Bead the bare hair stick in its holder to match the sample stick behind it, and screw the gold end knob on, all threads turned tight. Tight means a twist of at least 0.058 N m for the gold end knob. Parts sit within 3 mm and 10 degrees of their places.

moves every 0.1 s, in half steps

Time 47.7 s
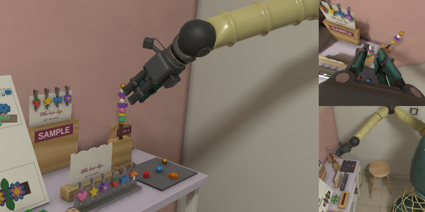C513 R493554502442569543560500580026e637476504

R566558506499506498500
R558574524499508498500
R554582533499508498500
R553578531499506498500
R550574531499508498500
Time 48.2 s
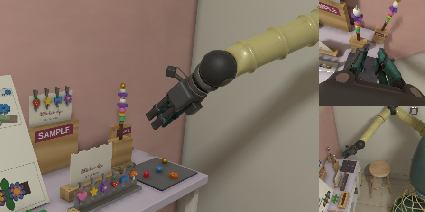C513 R509573508446570546565500576026e647485510

R544572528499508498500
R527566526
R512560525500504500500
R498552524
R491544519
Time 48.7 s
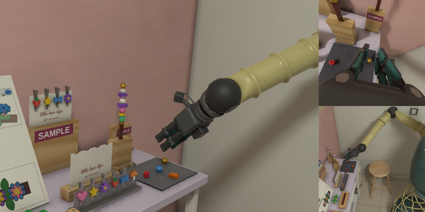C513 R515590515448571548568500573026e650496512

R489530513
R492518510
R495506503
hold
hold
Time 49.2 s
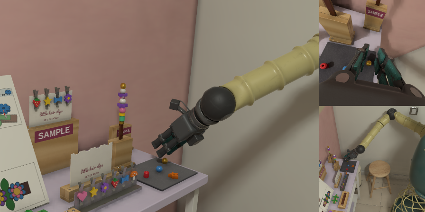C513 R513595517448571548568500573026e648499512

hold
R500506500
R500514500
R500518500
R500518500
R502514499
